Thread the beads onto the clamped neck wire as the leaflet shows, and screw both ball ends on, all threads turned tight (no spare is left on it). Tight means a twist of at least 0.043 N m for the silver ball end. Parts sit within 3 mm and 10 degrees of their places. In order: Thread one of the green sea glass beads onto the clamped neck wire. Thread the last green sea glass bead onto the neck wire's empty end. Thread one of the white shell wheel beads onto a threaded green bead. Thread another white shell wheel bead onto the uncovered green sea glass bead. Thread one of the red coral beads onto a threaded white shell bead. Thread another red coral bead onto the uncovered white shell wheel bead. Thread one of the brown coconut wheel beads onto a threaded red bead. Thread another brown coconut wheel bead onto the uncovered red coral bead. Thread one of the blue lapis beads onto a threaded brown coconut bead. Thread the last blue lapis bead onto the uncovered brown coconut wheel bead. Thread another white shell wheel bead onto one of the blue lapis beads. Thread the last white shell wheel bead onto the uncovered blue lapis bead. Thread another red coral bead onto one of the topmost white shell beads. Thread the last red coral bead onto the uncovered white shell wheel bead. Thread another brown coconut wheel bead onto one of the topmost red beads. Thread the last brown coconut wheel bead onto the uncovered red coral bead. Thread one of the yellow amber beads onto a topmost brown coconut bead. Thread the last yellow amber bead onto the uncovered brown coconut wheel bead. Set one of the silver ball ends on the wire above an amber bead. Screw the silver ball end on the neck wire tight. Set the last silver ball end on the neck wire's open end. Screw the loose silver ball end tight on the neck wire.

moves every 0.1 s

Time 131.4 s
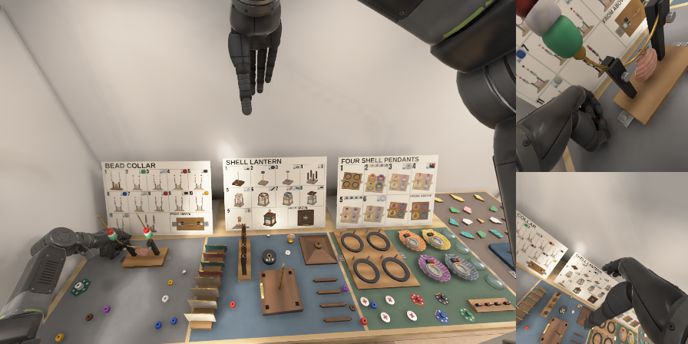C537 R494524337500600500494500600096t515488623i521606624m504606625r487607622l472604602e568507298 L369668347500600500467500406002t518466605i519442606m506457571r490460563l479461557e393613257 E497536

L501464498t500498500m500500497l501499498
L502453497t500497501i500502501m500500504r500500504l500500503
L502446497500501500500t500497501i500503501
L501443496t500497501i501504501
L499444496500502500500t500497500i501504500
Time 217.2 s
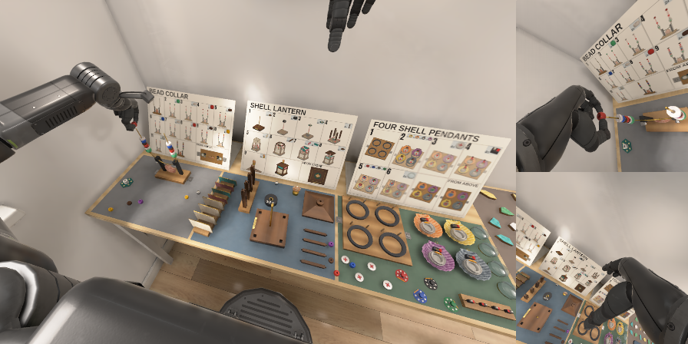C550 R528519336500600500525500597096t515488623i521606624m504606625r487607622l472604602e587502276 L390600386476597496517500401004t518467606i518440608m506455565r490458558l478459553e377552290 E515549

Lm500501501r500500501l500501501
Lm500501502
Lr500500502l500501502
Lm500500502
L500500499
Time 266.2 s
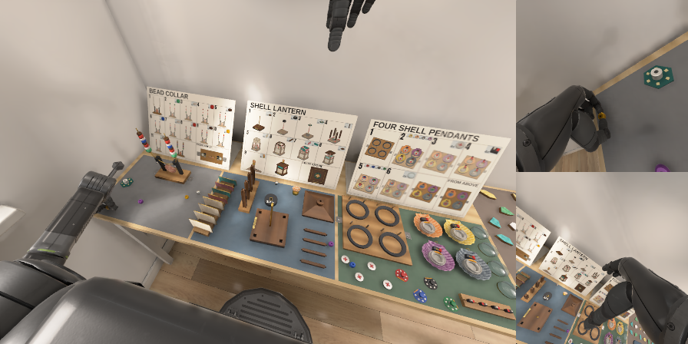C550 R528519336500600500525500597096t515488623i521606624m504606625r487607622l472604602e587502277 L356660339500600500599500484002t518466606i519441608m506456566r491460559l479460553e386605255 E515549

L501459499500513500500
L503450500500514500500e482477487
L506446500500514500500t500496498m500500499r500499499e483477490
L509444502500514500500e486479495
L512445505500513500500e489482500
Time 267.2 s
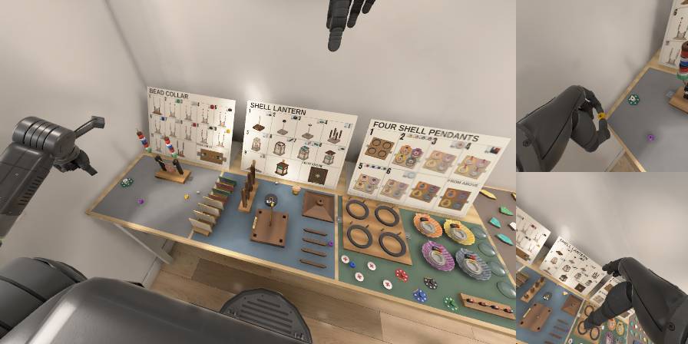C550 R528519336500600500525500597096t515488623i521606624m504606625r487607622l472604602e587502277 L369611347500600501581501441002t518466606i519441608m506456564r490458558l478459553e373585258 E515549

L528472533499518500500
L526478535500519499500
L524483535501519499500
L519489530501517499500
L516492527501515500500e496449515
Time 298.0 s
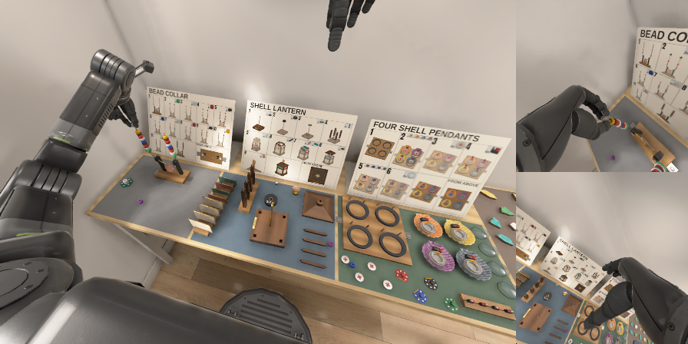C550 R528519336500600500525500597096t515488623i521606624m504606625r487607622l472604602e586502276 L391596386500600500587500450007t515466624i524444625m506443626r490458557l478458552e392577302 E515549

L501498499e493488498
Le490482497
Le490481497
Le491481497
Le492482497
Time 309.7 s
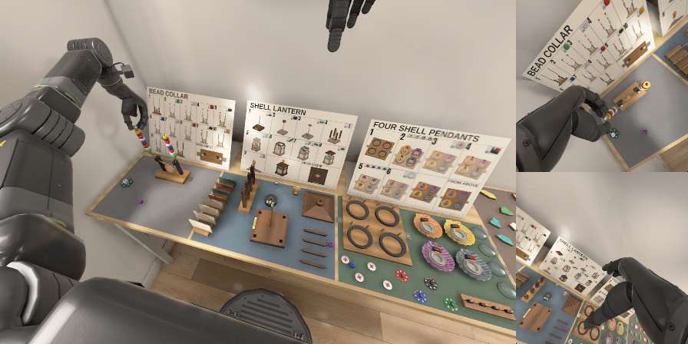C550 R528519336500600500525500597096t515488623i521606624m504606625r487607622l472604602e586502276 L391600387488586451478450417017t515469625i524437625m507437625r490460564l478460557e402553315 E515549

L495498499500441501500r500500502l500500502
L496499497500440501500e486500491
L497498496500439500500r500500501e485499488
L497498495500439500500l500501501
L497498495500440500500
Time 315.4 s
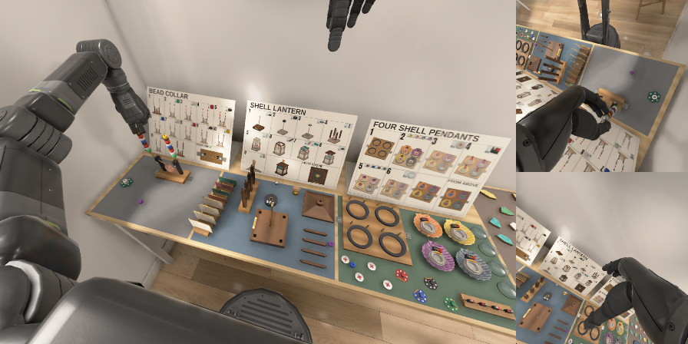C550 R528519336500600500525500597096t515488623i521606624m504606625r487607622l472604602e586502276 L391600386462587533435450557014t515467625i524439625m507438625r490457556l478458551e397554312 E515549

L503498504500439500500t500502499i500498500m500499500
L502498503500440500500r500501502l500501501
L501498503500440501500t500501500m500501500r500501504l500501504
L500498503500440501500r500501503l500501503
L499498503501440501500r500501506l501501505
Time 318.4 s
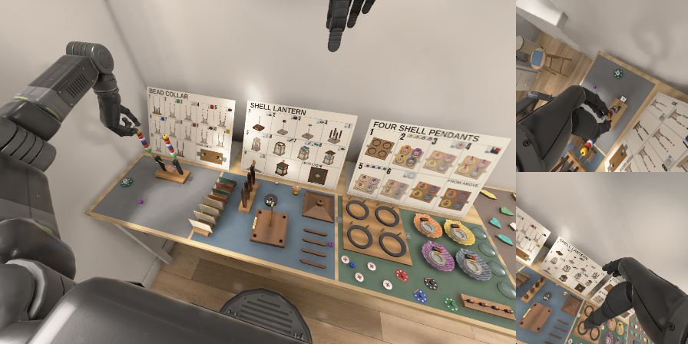C550 R528519336500600500525500597096t515488623i521606624m504606625r487607622l472604602e586502276 L390600385530587540552450569011t515466625i524440625m507440626r490460566l479461560e391555307 E515549

L500499499500507500500t500495499i500501500m499503499
L499499501501526500500t500490497i499502499m499505498r500500497l500500498
L498498503501546500500
L498498503500558500500i499504498l501500497
L499499504500560500500t501491497r500500497l501499497
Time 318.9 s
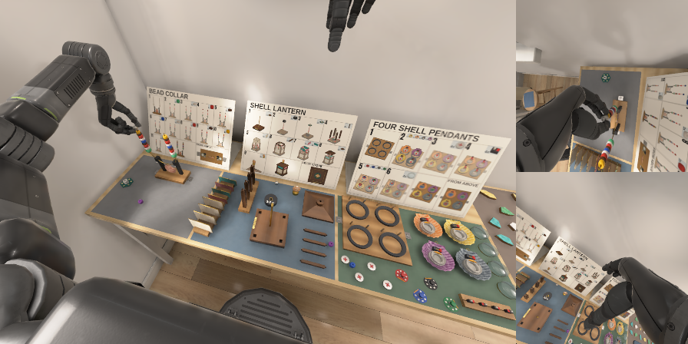C550 R528519336500600500525500597096t515488623i521606624m504606625r487607622l472604602e586502276 L390600386547587518581450531009t515465624i523441625m506441625r491460563l479461558e391555307 E515549

L500499504501559500500t501490497i500505498m500505498e502495502
L501498504501559500500t501488496r500500497l500500498
L502498504501559500500r499500497l500500498
L504499504500560500500l500500498
L505499503501560500500r500499497l500499498
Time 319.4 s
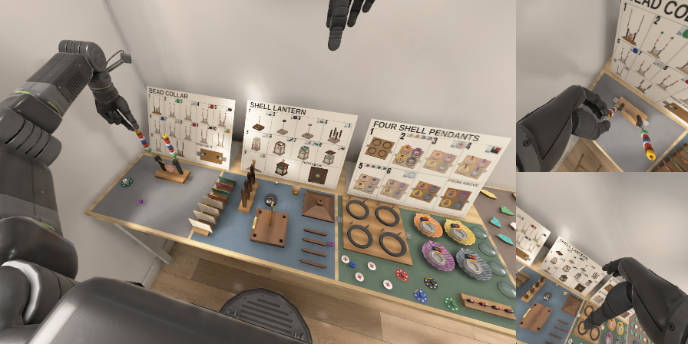C550 R528519336500600500525500597096t515488623i521606624m504606625r487607622l472604602e586502276 L390600386542586472572449453008t515465624i524442624m506442625r490460559l479460554e394553310 E515549

L505498502501561500500r500499498l500499498
L505498501501560500500
L506499500501560500500
L506499499501560500500r500499499l500499499e511496508
L506499498500560500500e512495507
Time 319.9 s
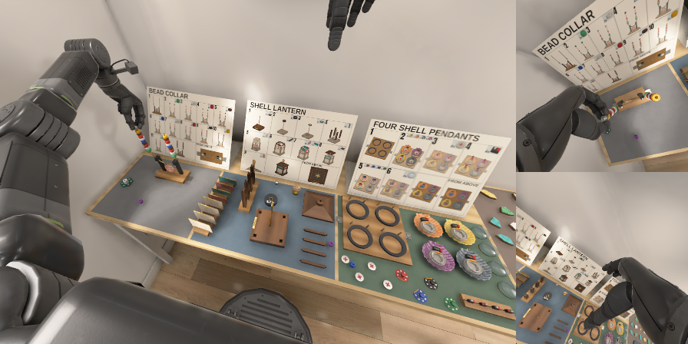C550 R528519336500600500525500597096t515488623i521606624m504606625r487607622l472604602e586502276 L391600387491587451484450415008t515466624i524442624m506443624r490459557l478459552e400553315 E515549

L506498497500560500500
L506499496500560500500t500487496m500502499r499499499
L505499495500561500500
L504499494500561500500
L503499493500561500500
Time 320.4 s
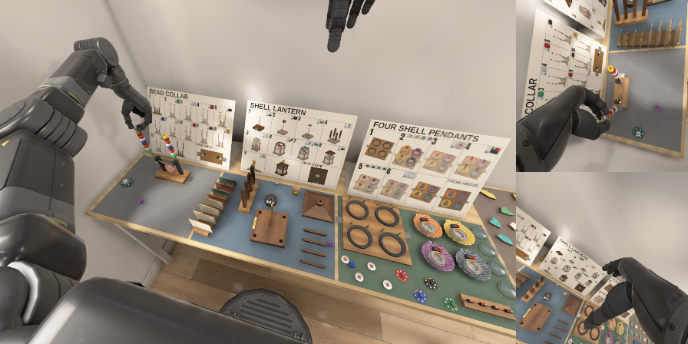C550 R528519336500600500525500597096t515488623i521606624m504606625r487607622l472604602e586502277 L391600386452586484418450472007t516465624i524442624m506443624r490458556l478458551e402553316 E515549

L502499493500560500500
L501499493500560500500e489499493
L500499493499560500500
L498499494499560500500i498505499r500499500
L498499494499556500500
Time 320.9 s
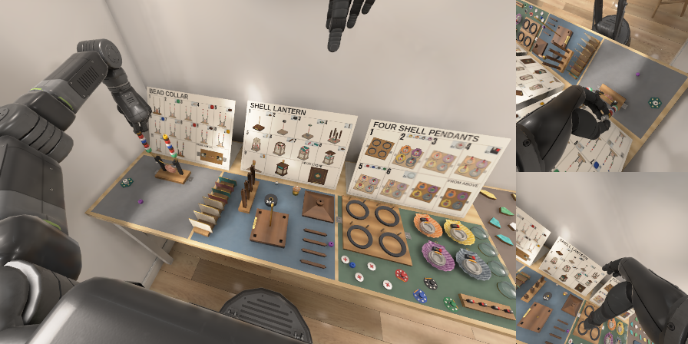C550 R528519336500600500525500597096t515488623i521606624m504606625r487607622l472604602e587502276 L391600386463586534436449558007t516464624i524441625m506443624r490458556l478458551e397553312 E515549

L499499496499536500500
L500499497499515500500
L501499498
L501499498500500500500
Lt499492498i499505499m500502500
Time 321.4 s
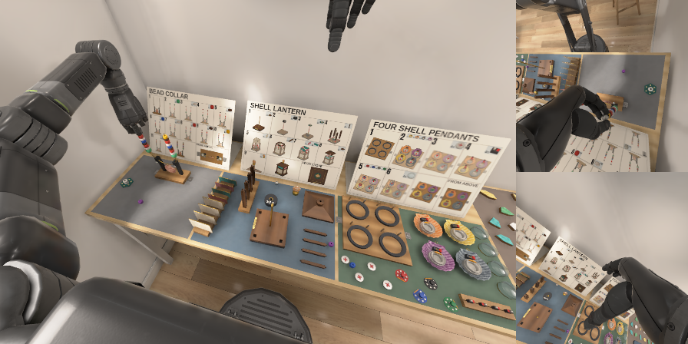C550 R528519336500600500525500597096t515488623i521606624m504606625r487607622l472604602e587502276 L391600386476587543458450576007t515464624i523441625m506443624r490457556l478458551e395554310 E515549

L502499498500499500500t500497499i500502499m500501500
L502499498500498500500t500501500i500499500m500499500
L501499499500498500500i500498500m500498500
L501499499500494500500t500501500i500497500m500497500
L502499500500475500500t500501500i500497500m500497500
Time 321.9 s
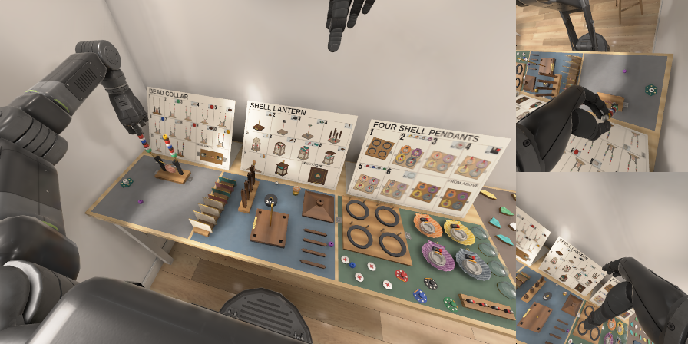C550 R528519336500600500525500597096t515488623i521606624m504606625r487607622l472604602e587502276 L391600385474587542454450574011t515467625i524439625m506441625r490457556l478458551e396554311 E515549

L504499502500454501500t500502500i500497500m500497500
L504498503500442501500i500499500e511496507
L504498504501439500500r500501501l500501501
L501497503501439500500r500501502
L501498503500440500500m500499500r500503503l501503503
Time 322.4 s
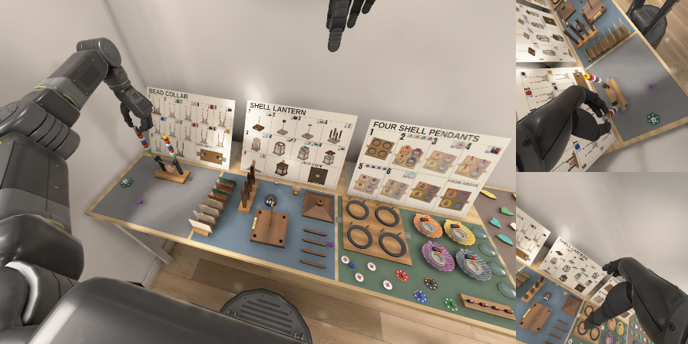C550 R528519336500600500525500597096t515488623i521606624m504606625r487607622l472604602e586502276 L391600386450587503414450506016t515469625i524437625m506438625r490458557l478459552e400553314 E515549

L499498503500441500500r500501506l501501505
L499498504500440501500t500501500r500501504
L498498503500440501500r500500503l500500503
L498498502500440500500r500500502l500500502
L496499501501440500500r500500502e492499496
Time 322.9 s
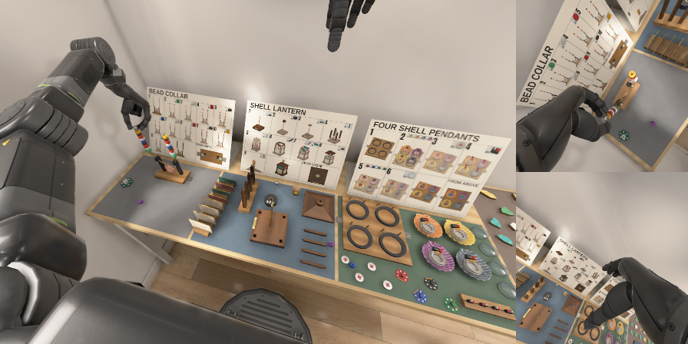C550 R528519336500600500525500597096t515488623i521606624m504606625r487607622l472604602e586502276 L391600386468586461445450433017t515469625i524437625m506437625r490460562l478461557e403553316 E515549

L495499500501440501500r500500502l501500502e489500494
L495498499500440501500r500500502e489500491
L496498498500440500500r500500502e488500490
L496498497500439500500l500500501
L497498495500440500500
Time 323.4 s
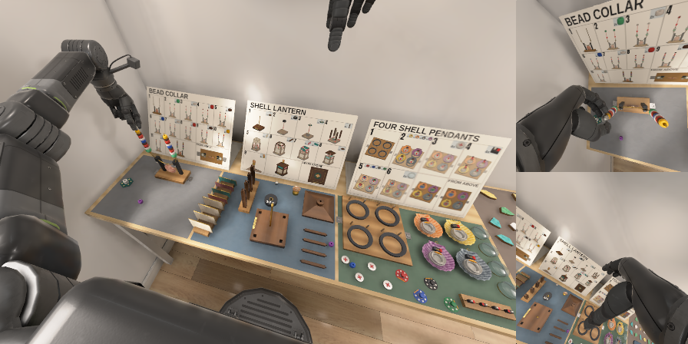C550 R528519336500600500525500597096t515488623i521606624m504606625r487607622l472604602e587502276 L390600387523587456540450423017t515470625i524437625m506437625r490459566l479461559e397552311 E515549

L498499494500439500500
L498499494500439500500
L499499494500440500500
L500498494500440500500
L501498493499439500500e497500497
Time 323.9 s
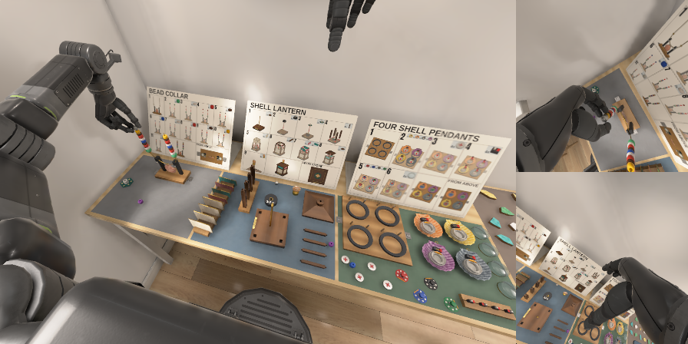C550 R528519336500600500525500597096t515488623i521606624m504606625r487607622l472604602e587502276 L390600386550587500587450498017t515470625i524437625m506437625r490459566l478461560e391555307 E515549

L502498494499440500500e500499500
L504498494500440500500e500501500
L504499495500443500500e502502502
L503499496500462500500e502501502
Le502501502
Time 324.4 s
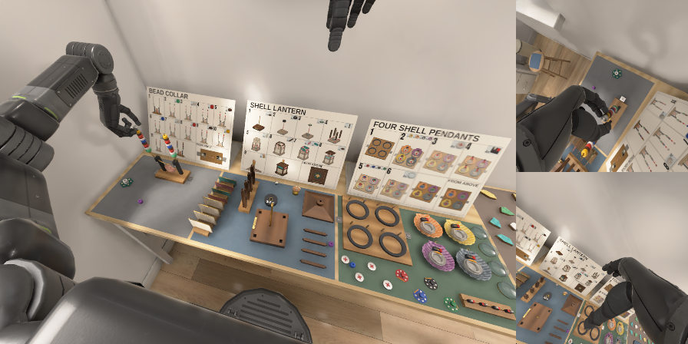C550 R528519336500600500525500597096t515488623i521606624m504606625r487607622l472604602e586502276 L390600385531587539554450568017t515470625i524437625m506437625r490459566l478461560e391555306 E515549

hold
hold
L501498499500501500500t500496500i500502501m501502501
L501498499t500494500i500504501m501504501
L500498499500502500500i500505500
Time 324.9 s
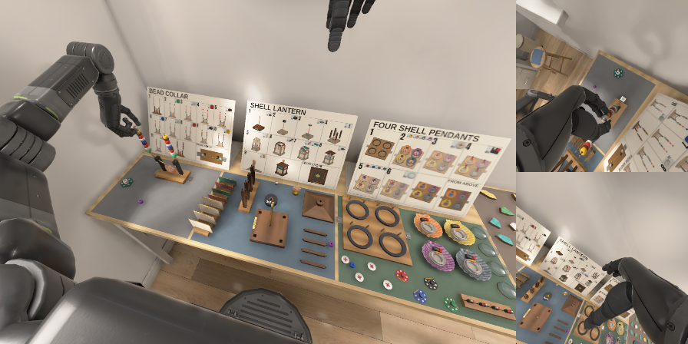C550 R528519336500600500525500597096t515488623i521606624m504606625r487607622l472604602e587502276 L390600386529587540551450570013t515467625i524438626m507439626r490459566l478461560e391555307 E515549

L500499498500503500500t500494500i500507500
L501499499500503500500t500496499i500503499m499502499
L501499499500506500500t501491497i499504498m499504498r500500498l501500498
L499499501500525500500t501488495i499504497m499505497r500500497
L498499502501546500500t501491497i499504498m500504498l501500497
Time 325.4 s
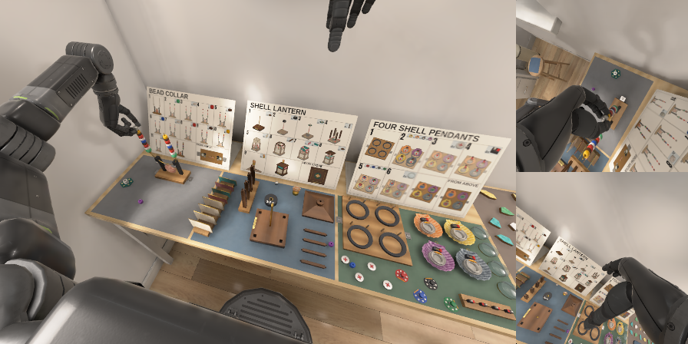C550 R528519336500600500525500597096t515488623i521606624m504606625r487607622l472604602e586502276 L390600386536587535562450561009t516465625i524442625m506441625r490459564l479461558e391555307 E515549

L498498503501557500500t500491497r500500497
L499498503500560500500r500500497l501500497
L500498504500561500500t500490497i499504499m500504498
L501498504501561500500t500489496m500505498r500500497l500500498e505495505
L502498504501560500500i499505499l500500498
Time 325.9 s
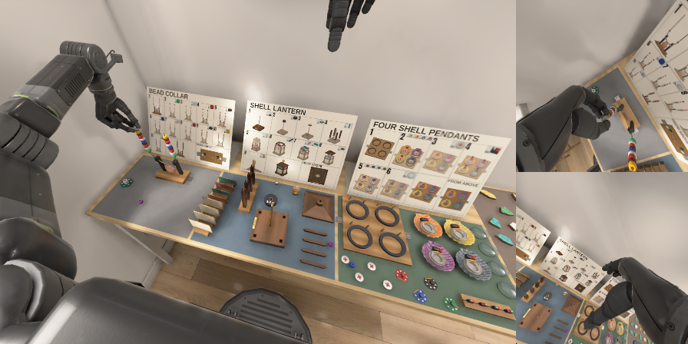C550 R528519336500600500525500597096t515488623i521606624m504606625r487607622l472604602e586502276 L390600386550586491585449486008t516465624i524442625m506441625r490460561l479461555e392554308 E515549

L503498503501559500500t500488496r500499497l500500498
L504498503501560500500l500499498
L505498502501560500500
L505498501501560500500r500499498l500499499
L506498500501561500500
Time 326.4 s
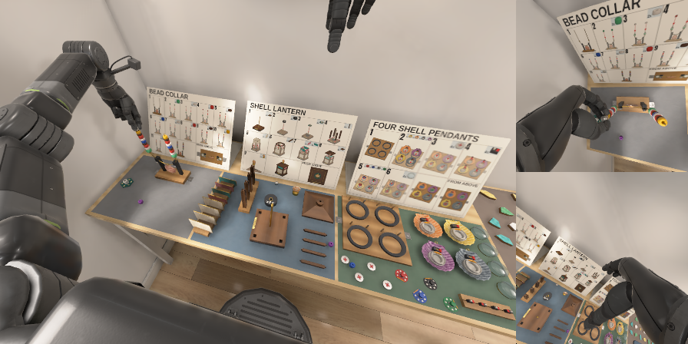C550 R528520336500600500525500597096t515488623i521606624m504606625r487607622l472604602e586502276 L390600387513586451521450416008t516465624i524443625m506442625r490459557l479460552e398553313 E515549

L506498499501560500500
L506499498500561500500t499488496m500503499r499499499l500499499e512496507
L506499497500561500500
L505498496500560500500
L504498495500559500500
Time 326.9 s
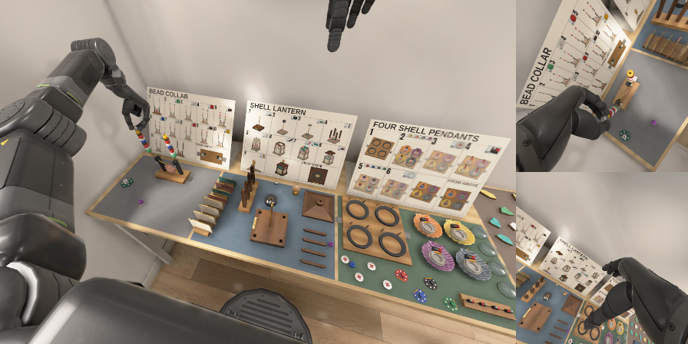C550 R528519336500600500525500597096t515488623i521606624m504606625r487607622l472604602e586502277 L391600387467586462443450435008t516465624i524443625m506442625r490458556l478458551e402553316 E515549

L504499494500560500500
L503499494500560500500
L502499494500560499500e493500495
L500499493500561500500e490499494
L499499494500560500500e489500491
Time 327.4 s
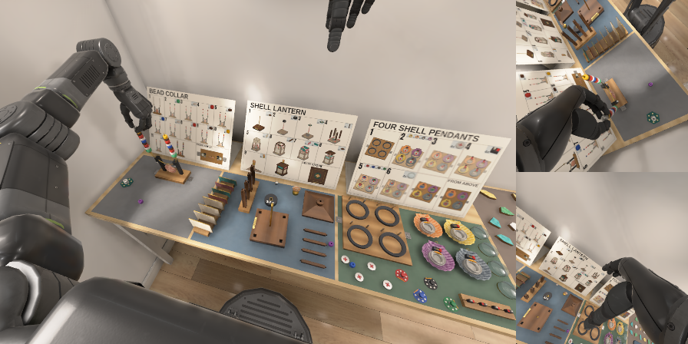C550 R528520336500600500525500597096t515488623i521606624m504606625r487607622l472604602e586502277 L391600386452586516418450526007t516465624i524442626m506442625r490458556l478458551e399554314 E515549

L499499494499560500500e490500492
L498499495499556500500e491500492
L499499496499537500500
hold
hold
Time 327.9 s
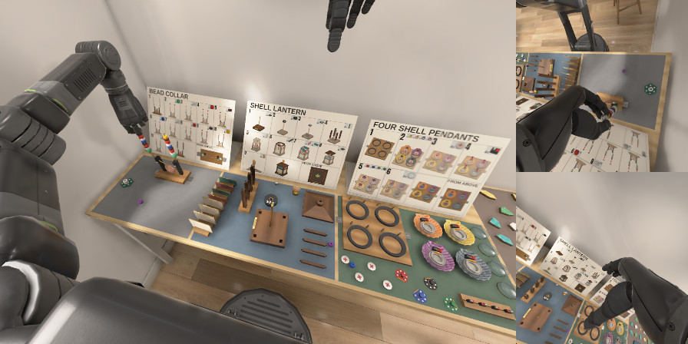C550 R528519336500600500525500597096t515488623i521606624m504606625r487607622l472604602e587502276 L391600386475587544458450575007t516464624i524442626m506442625r490458556l478458551e395553310 E515549

L502499498500500500500
hold
Lt498489497i498506498m500503499r500499500
Lt499492497i499504498m500502499
L502499499500499500500t500497499i500501500m500501500r500499500
